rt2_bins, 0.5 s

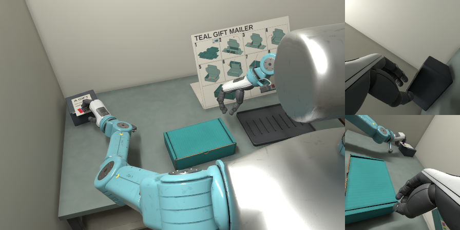R 565 41 966, -18 18 -97, 51 86 7, 9, tips 15 35 124, 21 58 125, 4 59 125. L 680 551 930, 51 64 -58, -60 -22 -77, 24, tips 15 -27 124, 21 -66 126, 4 -67 126. Base. Camera -204 261 1666, 74 -2 -67, -10 -99 -7

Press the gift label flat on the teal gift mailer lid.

0 128 128 128 128 128 128 233 128 128 128 128 128 128 128 128 128 141 133 129 128 128 128 191 128 128 128 128 128 128 128 128 128 128 128 128
